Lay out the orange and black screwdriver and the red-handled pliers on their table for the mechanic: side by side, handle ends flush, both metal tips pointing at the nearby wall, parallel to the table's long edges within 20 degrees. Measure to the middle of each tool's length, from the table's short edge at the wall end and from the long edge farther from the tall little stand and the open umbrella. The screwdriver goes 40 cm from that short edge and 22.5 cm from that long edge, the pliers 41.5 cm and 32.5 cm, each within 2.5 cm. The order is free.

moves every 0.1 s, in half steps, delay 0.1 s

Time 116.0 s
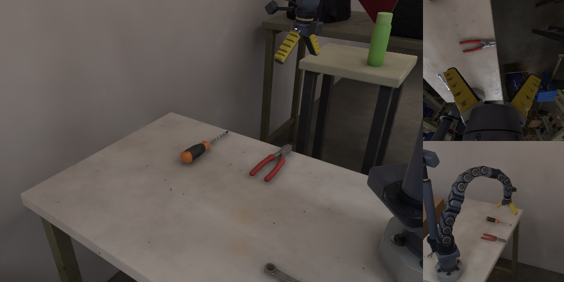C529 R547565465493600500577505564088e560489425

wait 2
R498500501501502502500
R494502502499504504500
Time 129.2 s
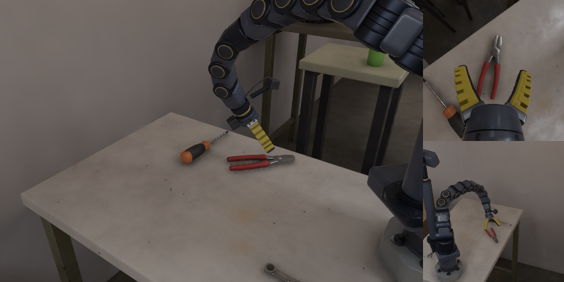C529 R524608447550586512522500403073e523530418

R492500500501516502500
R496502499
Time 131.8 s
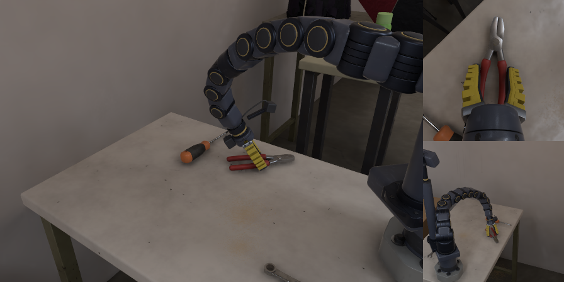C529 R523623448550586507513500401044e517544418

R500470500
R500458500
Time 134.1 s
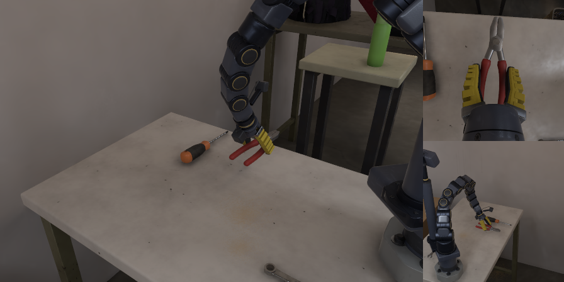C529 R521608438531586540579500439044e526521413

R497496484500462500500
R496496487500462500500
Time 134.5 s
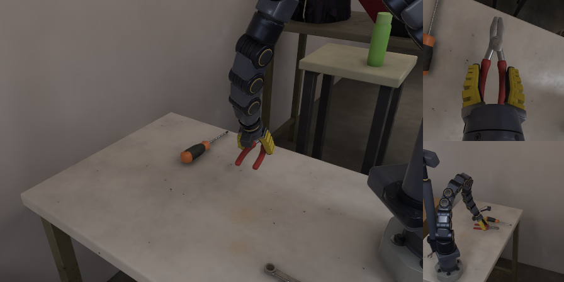C529 R520607435518586547594500465044e527518409

R496500487501462502500
R496500487501462502500
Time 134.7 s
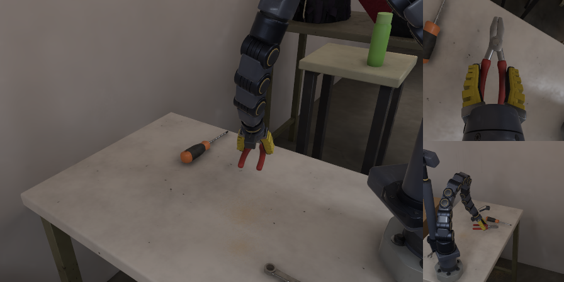C529 R520607433511586549597500478044e527517407

R497502484498464501500e503496482
R499502484497464499500e519500507
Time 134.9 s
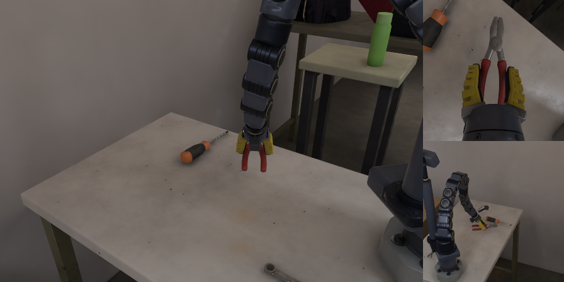C529 R519607432503586551600501492044e526516403

R495502483498462501500e534502527
R493502483500462500500e542506535
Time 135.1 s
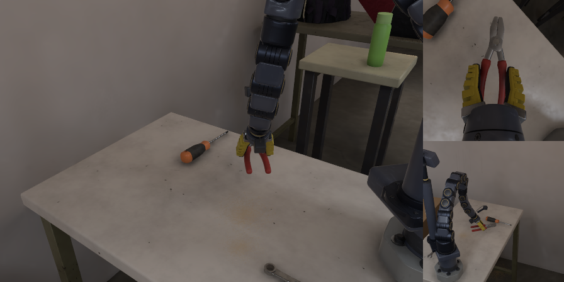C529 R519607430497587550600500505044e528516403

R493502483500462500500e545512538
R493504485501462502500e545514538
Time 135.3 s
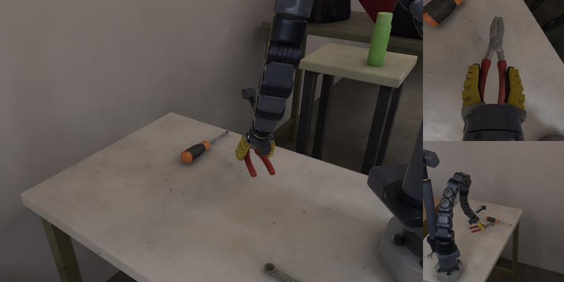C529 R519608428490587549598500520044e532517407

R495504483499462503500e544516534
R495504483498462501500e532512523
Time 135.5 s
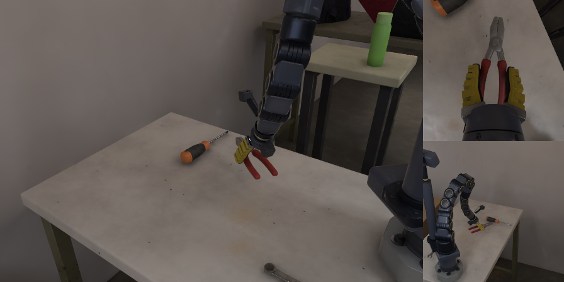C529 R518608427483586548594500534044e537518411

R494504487500462500500e519508515
R496506487500462500500e514508510
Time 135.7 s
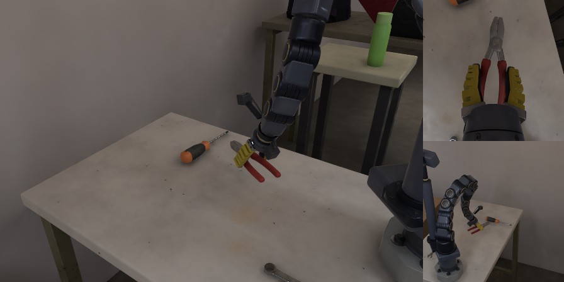C529 R518609425476587544589500546044e541520414

R497506484500464500500e511506509
R496504487500468500500e501502502
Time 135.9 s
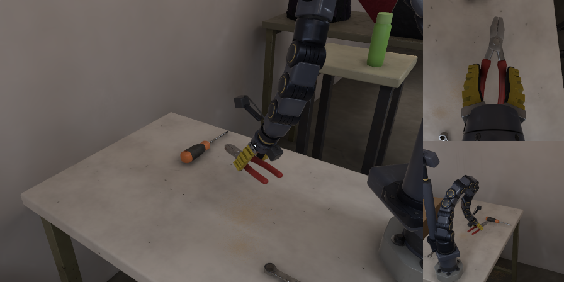C529 R518610423470586541581500559044e543520415

R495504489499474503500e478494482
R497504490499476503500e456490459
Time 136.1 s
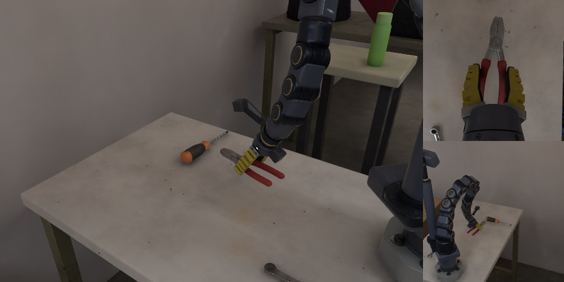C529 R517610422466586537573500569044e543521416

R499516490500478500500e464508473
R499530490499480498500e490530509
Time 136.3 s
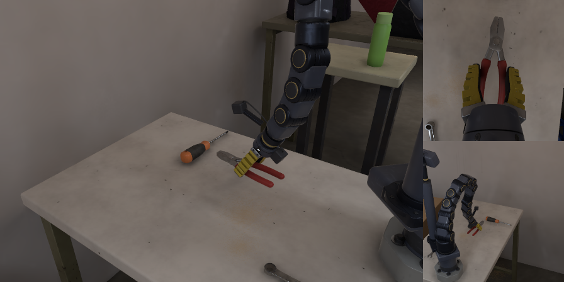C529 R517611421462586533566501575044e538520412

R500538494500486500500e505544530
R501542497500492500500e508550533
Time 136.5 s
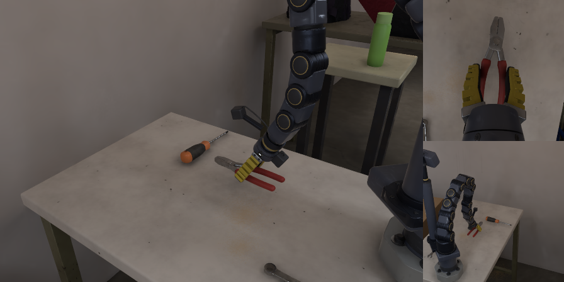C529 R517614420460586530560500580044e537523412

R499536498e506544525
R500526500500500500500e505532517
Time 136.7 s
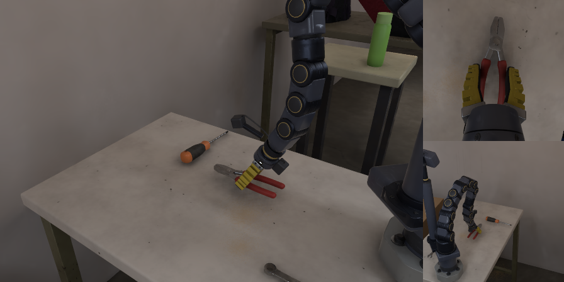C529 R517619419459586529558500582044e538528416

R502516499e506522513
R502508499e509514510
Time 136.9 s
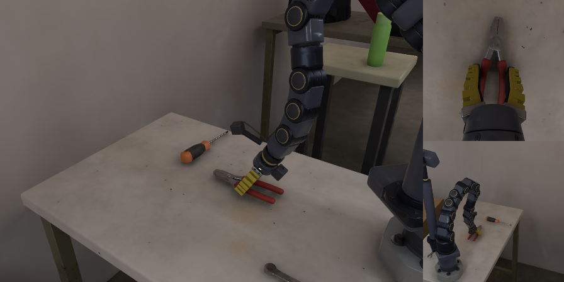C529 R517622419459586529558500582044e538532418

R500504500e506506506
Re503504503
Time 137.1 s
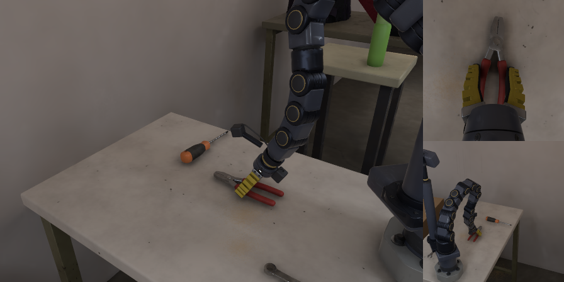C529 R517623419459586529558500582044e539534419

hold
hold
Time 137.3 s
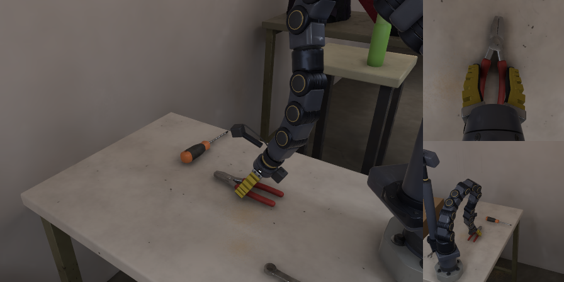C529 R517623419459586529558500582044e539534419

R500502500500500500524
hold
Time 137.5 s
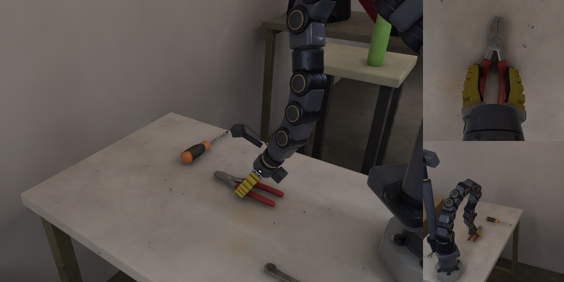C529 R517623419459586529558500582044e539534419

hold
hold
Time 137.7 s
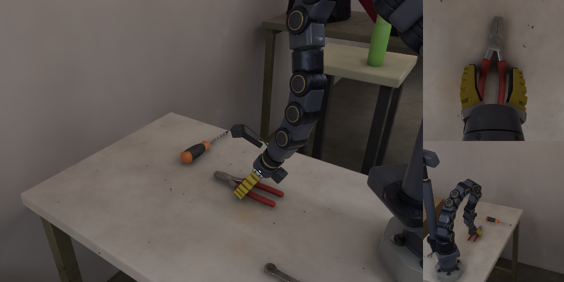C529 R517623419459586529558500582064e539534419

R500496500
R500488500
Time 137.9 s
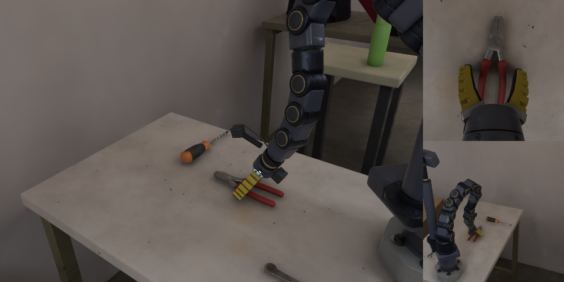C529 R517623419459586529558500582065e539534419

R500478500e513478500
R500462500
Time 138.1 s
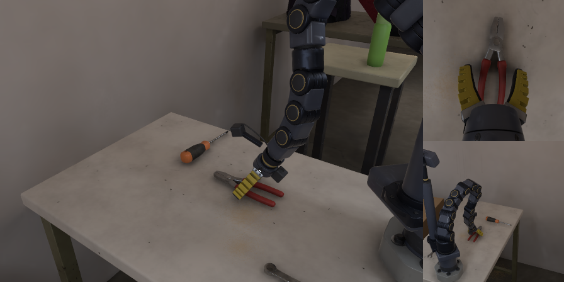C529 R517622419459586529558500582065e540533419

R499456498e502450480
R500462500e471448453
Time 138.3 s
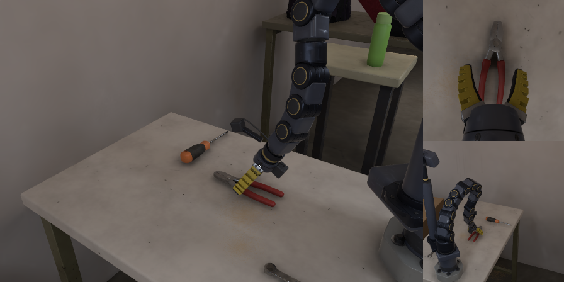C529 R517618419459586529558500582065e541529419

R497468503500500500500e466456450
R499478503497500499500e484470467
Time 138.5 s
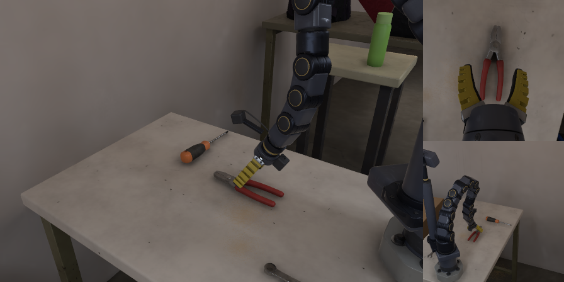C529 R517614419459586529558500582065e539523414

Re495486489
hold
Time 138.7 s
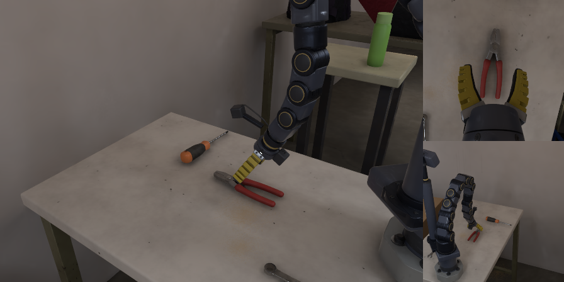C529 R517611419459587528558500582065e537520410

R498500501
hold
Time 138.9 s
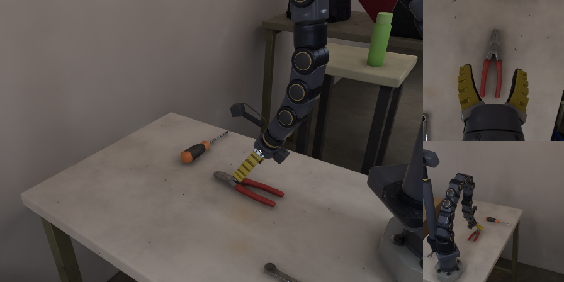C529 R517611420459587528558500582065e537519410

hold
R497496505503506503493
